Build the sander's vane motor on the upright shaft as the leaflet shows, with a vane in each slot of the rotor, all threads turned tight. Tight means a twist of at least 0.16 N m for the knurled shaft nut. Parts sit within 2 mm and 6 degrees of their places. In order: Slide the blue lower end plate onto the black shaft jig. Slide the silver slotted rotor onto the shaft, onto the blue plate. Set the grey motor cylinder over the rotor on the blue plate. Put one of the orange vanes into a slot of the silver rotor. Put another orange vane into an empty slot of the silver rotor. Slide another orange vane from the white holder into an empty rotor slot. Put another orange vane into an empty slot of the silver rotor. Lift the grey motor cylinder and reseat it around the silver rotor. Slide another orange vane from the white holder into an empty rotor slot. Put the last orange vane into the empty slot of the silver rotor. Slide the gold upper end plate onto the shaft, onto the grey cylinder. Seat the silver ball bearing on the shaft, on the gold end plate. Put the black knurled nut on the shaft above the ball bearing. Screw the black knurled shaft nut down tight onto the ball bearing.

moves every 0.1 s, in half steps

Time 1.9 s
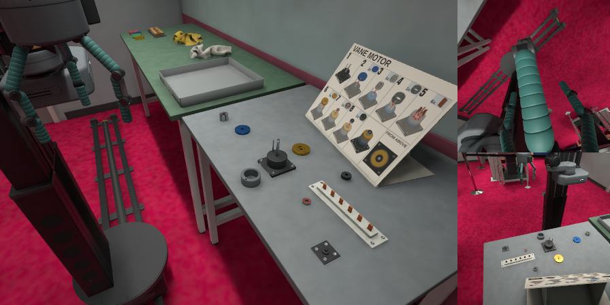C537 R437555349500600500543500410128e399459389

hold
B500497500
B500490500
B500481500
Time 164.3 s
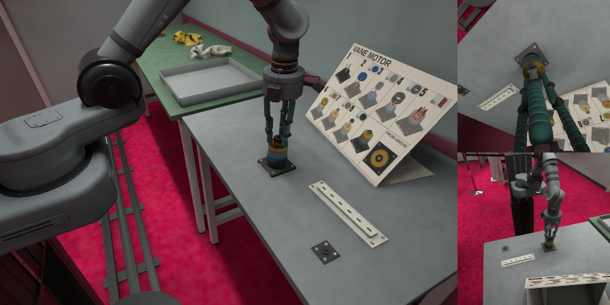C537 R531607409500600500447500585035e489495390

R500500500500480500500
R500500500500454500500
R500500500500426500500
R500500500500404500500
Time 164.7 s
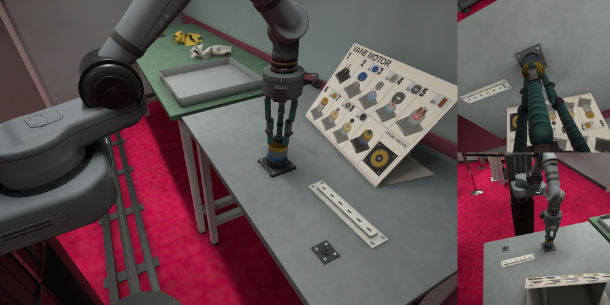C537 R531607409500600500423500563035e490495390

R500500500500394500500
R500500500500390500500
R500500500500390500500
R500500500500390500500
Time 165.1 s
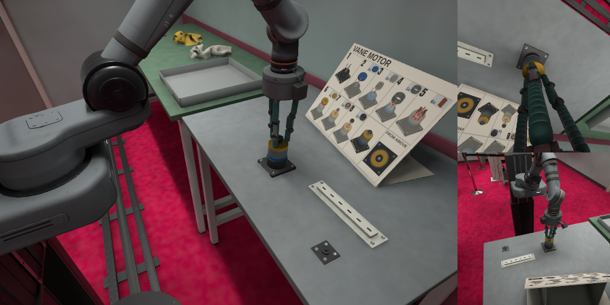C537 R531607409501600500400501497035e491494388

R500500500500392502500
R500500500500392502500
R502500500500392500500
R500500500502390500500
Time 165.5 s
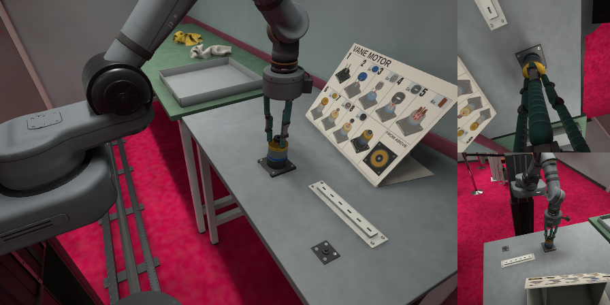C537 R531607409501600500442500419035e492494387

R500500498500390502500
R500500498500392500500
R500500500500392500500
R500500500500390502500
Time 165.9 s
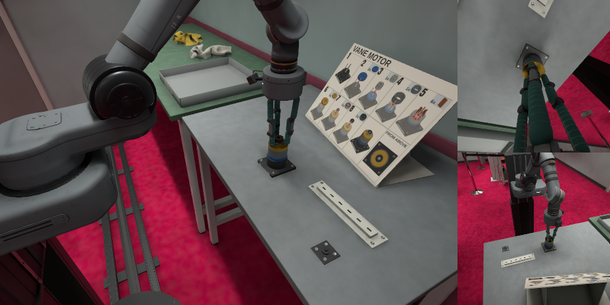C537 R531607409501600500520500402035e493494385

R500500500500390502500
R500500500500392500500
R500500500500392500500
R500500500500390500500
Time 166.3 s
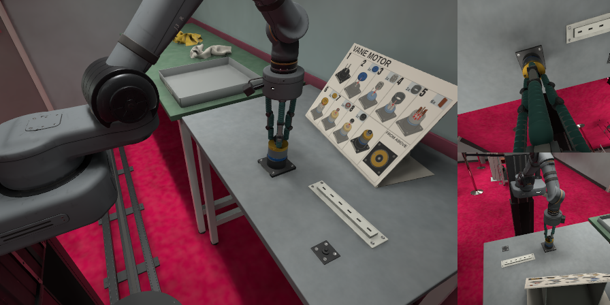C537 R531607409501600500586499449035e494494383

R500500500500390502500
R500500500500392502500
R500502500500392500500
R500502500500390500500
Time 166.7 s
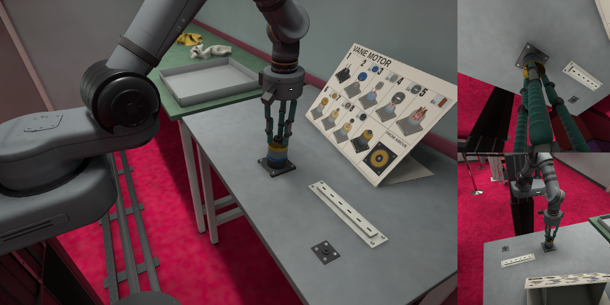C537 R531607409501600500596500528035e494495382

R500500500500390500500
R502500500500390500500
R500500500500392500500
R500500500500392500500
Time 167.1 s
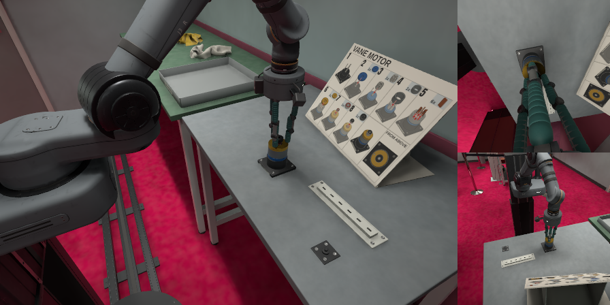C537 R531607409501600500544500590035e495495380

R500498500500408500500
R500500500500428500500
R500500500500458500500
hold
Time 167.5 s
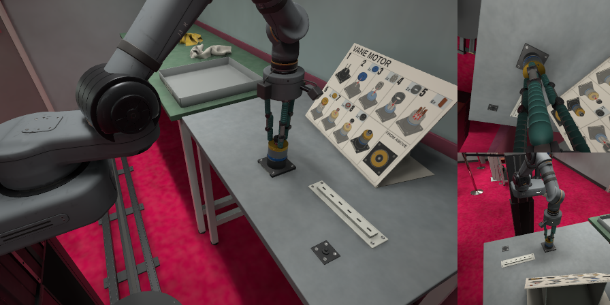C537 R531607409501600500492500600035e495496379

R500500500500498500500
hold
R500500500500500500482
hold
hold
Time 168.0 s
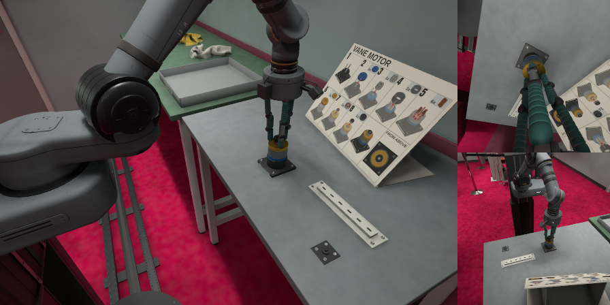C537 R531607409501600500491500600033e495496379

hold
hold
hold
R500500500500502500500
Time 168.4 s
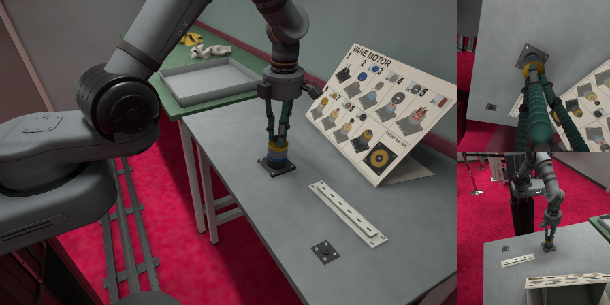C537 R531607409500600500491500600026e495496379

R500500500500520500500
R500500500500546500500
R500500500500574500500
R500500500500596500500
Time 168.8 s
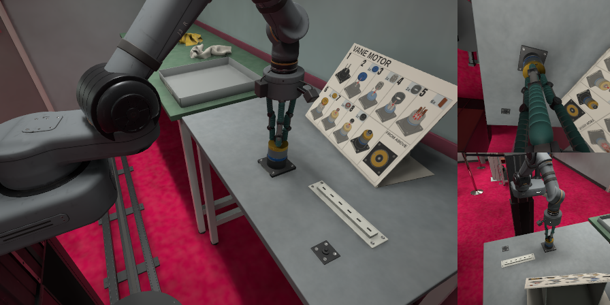C537 R531607409501600500523500597026e495495380

R500500500500606500500
R500500500500610500500
R500500500500610500500
R500500500500610500500
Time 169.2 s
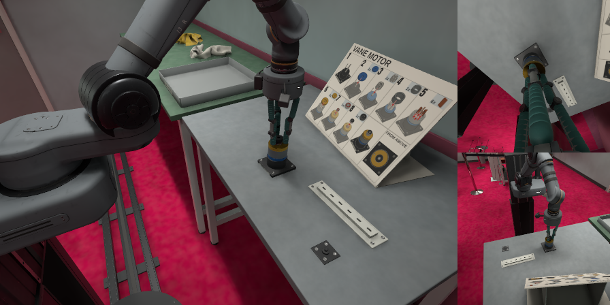C537 R531607409500600500587500550026e495495381

R500500500500610500500
R500500500500610500500
R500500500500608500500
R500500500500608500500
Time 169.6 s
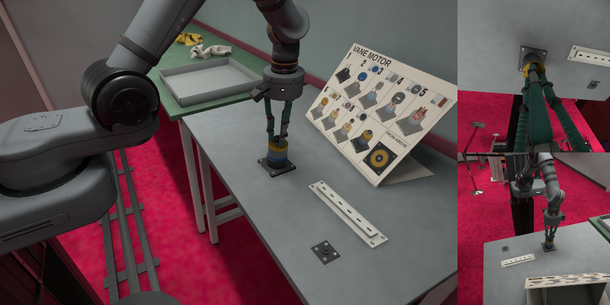C537 R531607409500600500598500480026e494494383

R500500500500610500500
R500500500500610500500
R500500500500608500500
R500500500500608500500
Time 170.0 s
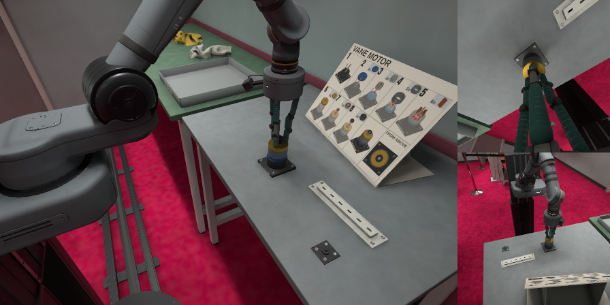C537 R531607409500600500543500410026e494494384

R500500500500610500500
R500500500500610500500
R500500500500610500500
R500500500500610500500
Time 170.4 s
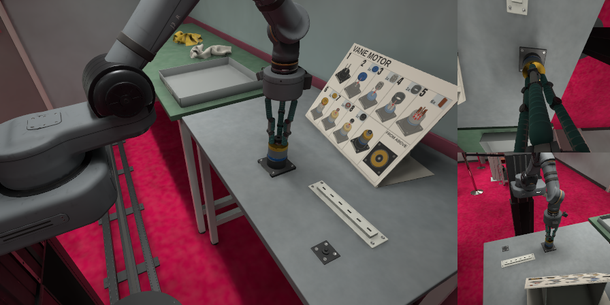C537 R531607409500600500463500407026e493494386

R500500500500608500500
R500500500500608500500
R500500500500610500500
R500500500500610500500
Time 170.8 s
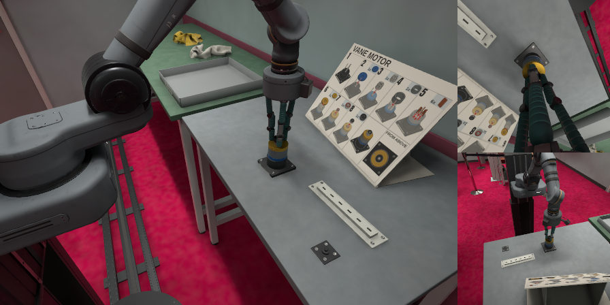C537 R531607409500600500407500464026e492494388

R500500500500610500500
R500500500500610500500
R500500500500608500500
R500500500500608500500
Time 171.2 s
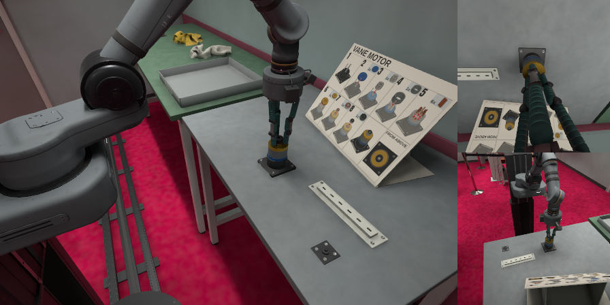C537 R531607409500600500410500544026e490495389

R500500500500592500500
R500500500500572500500
R500500500500542500500
R500500500500516500500
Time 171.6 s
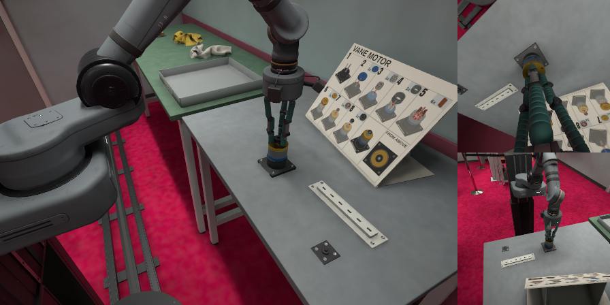C537 R531607409500600500446500584026e489495390

hold
hold
R500500500500500500510
R500500500500500500509
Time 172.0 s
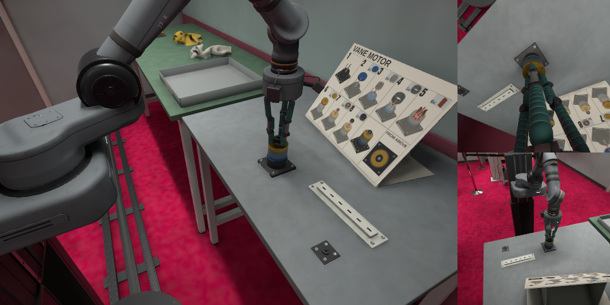C537 R531607409500600500447500585027e489495390

hold
hold
R500500500500490500500
R500500500500466500500
